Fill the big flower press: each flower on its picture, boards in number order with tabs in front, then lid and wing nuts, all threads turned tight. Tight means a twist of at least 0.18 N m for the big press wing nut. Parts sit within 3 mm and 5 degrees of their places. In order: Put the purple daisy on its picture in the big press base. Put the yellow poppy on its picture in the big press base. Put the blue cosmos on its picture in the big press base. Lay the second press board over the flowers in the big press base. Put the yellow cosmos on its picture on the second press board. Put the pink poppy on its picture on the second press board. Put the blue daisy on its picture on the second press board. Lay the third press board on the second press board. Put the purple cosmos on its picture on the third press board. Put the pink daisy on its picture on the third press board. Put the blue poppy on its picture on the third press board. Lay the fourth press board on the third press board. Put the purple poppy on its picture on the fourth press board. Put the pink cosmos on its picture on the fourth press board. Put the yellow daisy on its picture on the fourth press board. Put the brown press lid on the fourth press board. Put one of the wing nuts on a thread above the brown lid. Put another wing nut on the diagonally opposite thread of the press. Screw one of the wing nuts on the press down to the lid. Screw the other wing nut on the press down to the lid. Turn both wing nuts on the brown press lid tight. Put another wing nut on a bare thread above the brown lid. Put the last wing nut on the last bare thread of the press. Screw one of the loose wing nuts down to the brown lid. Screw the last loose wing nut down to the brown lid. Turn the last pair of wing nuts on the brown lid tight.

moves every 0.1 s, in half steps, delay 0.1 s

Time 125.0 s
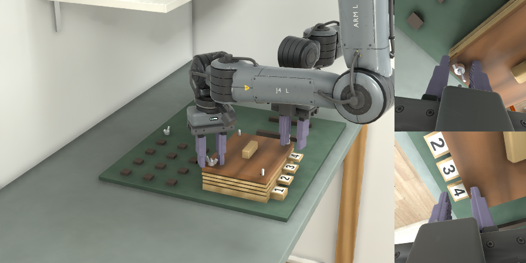C524 R548664596500600500418500557032e620603650 L502667579500600500597500525032e569603521

R490500533499490502500
R504500538502490501500
R520500541502492501500
R531500543500492500500
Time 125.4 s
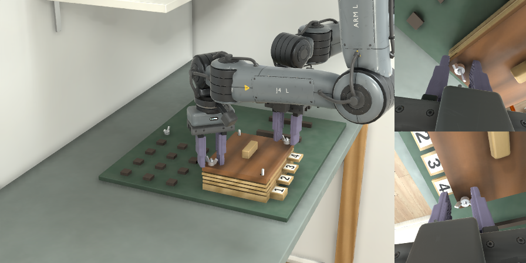C524 R547664603500600500414500551032e624602652 L502667579500600500597500525032e569603521

R539500534500492500500
R536502513500492500500
R531502495501492498500
R524500478501492498500
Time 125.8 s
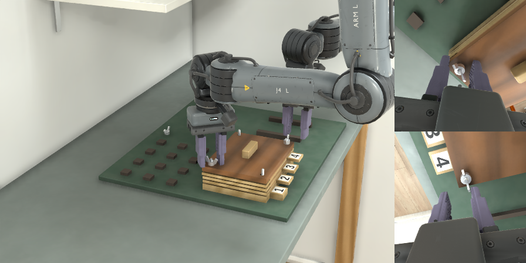C524 R554664608500600500411500546033e631600656 L502667579500600500597500525032e569603521

R516500472500492500500
R503502466500492500500
R487500463500492500500
R476500458498490499500
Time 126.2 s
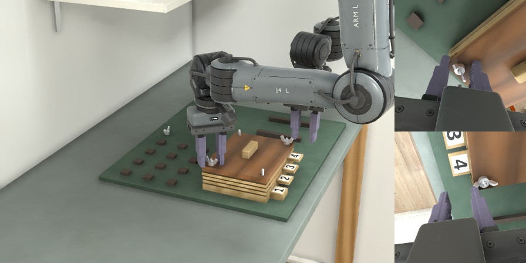C524 R557664602500600501408499540032e626601657 L502667579500600500597500525032e569603521

R470500461498490499500
R469500484500492500500
R471500506500492500500
R476500522500492500500
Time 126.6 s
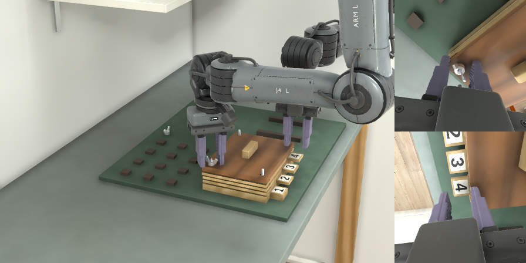C524 R551664596500600500406500534032e621603652 L502667579500600500597500525032e569603521

R482500530499492502500
R496500539499492502500
R507502541500492500494 L501510498500500500494
R505508525 L503502497
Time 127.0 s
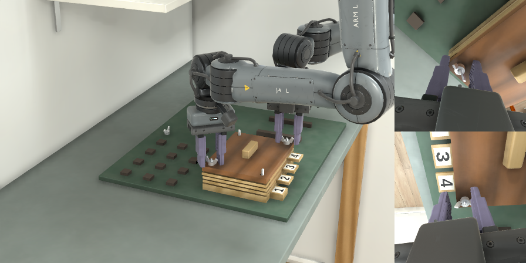C524 R548664603500600499404500528032e625602650 L502667579500600500597500525032e569603521

R495512506502502501475 L503494497500502500475
R493508496502514501500 L501492496500516500500
R498504499500532500500 L501494498500532500500
R500502500500556500500 L500498500500554500500
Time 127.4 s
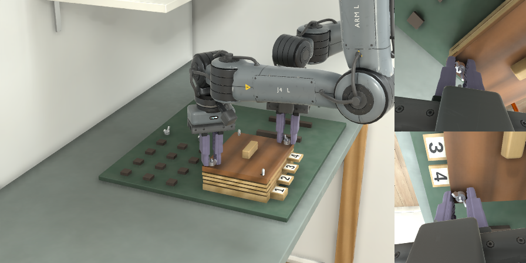C524 R547666604500600500405500531014e623602651 L503666578500600500598500520014e570603522

R500502500500574500500 L499498502500574500500
R500502500500582500500 L499498502500582500500
R500502500500584500500 L497498500502584501500
R500502500500576500500 L497498500502576501500
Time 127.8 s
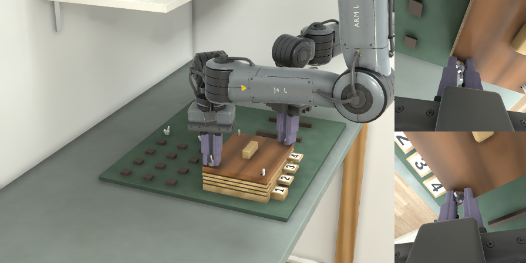C524 R547666604500600500439499579013e623602653 L503666578501600500593499463013e569603524

R500502500498568499500 L496498502502568501500
R500502500498556499500 L496498502500556503500
R500502500500546500500 L496498502500546503500
R500502500500534500500 L498498499502534501500
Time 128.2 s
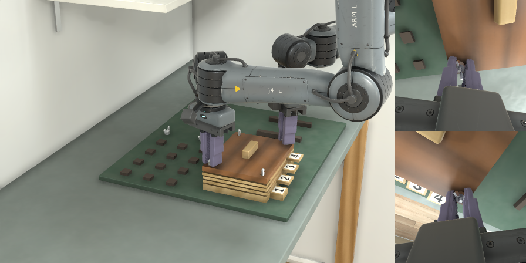C524 R547666604500600500477500597013e623602653 L503666578500600500569499428013e567604526

R500502500498524499500 L497498500502524501500
L498498496500514500500
R500502500500506500500
hold
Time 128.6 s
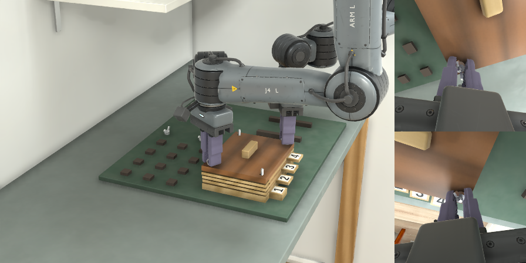C524 R547666604500600500493500600014e622602653 L503666579501600500556499417014e566604527

hold
L498500499500500500500
hold
hold
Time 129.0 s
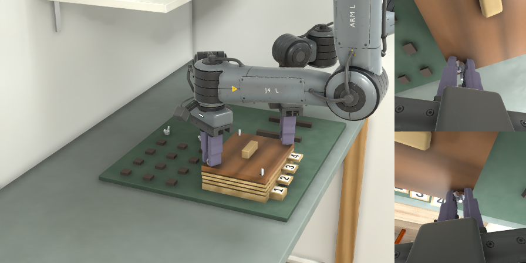C524 R547666604500600500494500600014e622602654 L503666579501600500556499417013e566604528

hold
R500502500500488500515 L500498497500488503515
R500502500500474500500 L498498496500476503500
R500502500498480499500 L498498496502482501500
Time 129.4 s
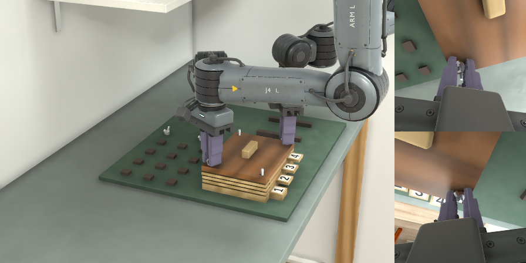C524 R547666604500600500484500599013e623602654 L503666578500600499563499422020e566604526

hold
hold
hold
hold
hold
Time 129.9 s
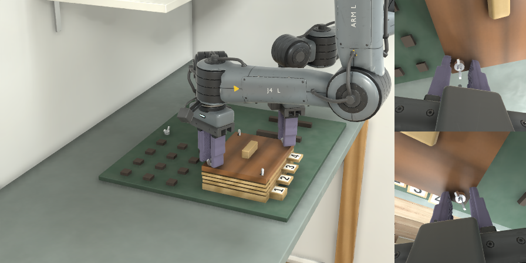C524 R547666604500600500481500598029e623602653 L503666578500600500565500424028e567604526

R499468504 L498466509
R500440516500498500500 L497436521500498500500
R498446548502488501500 L498448557500490500500
R496468575500476500500 L492476586498482499500
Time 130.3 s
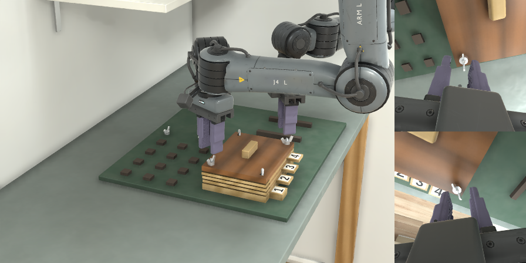C524 R547658607500600500479500598029e624602654 L502658582500600501567500425028e571603535

R492488591500466500500 L489500601500478500500
R492502598501460498500 L491518606500478500500
R493508600501458498500 L492530604500478500500
R493510600502458501500 L489532604500478500500
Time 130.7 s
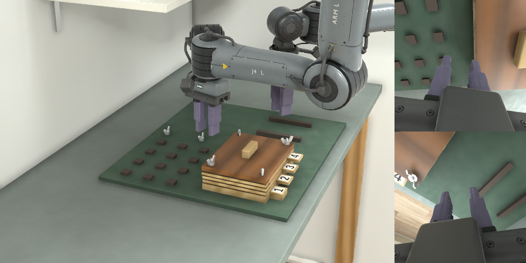C524 R545656631501600500451501587029e634600647 L500660607500600500579500439028e554604542

R493512600502458501500 L490534603500476500500
R493512600500458500500 L492534604502476501500
R492512598500458500500 L490532600503478500500
R494512598502458501500 L491530593503482500500
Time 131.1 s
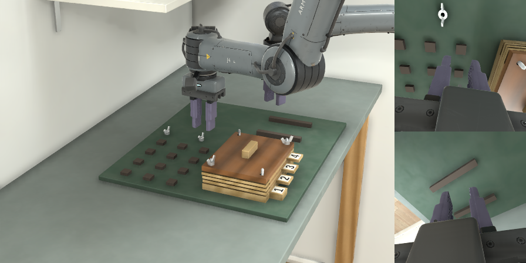C524 R544659653500600499426501567029e632600635 L498667629500600499589500454028e537599553

R493510594502460501500 L494522571502488501500
R493508581503464500500 L496516544500494500500
R496506557501474498500 L499512523
R498504536500484500500 L502508513
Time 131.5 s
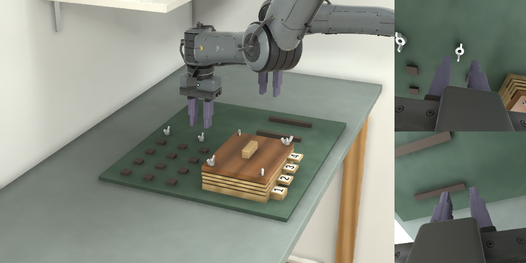C524 R543661670500600500411500545029e624602632 L497671641500600499591500459028e531594563

R499502520500492500500 L502504504
R501502511500496500500 L500502500
hold
R499500502
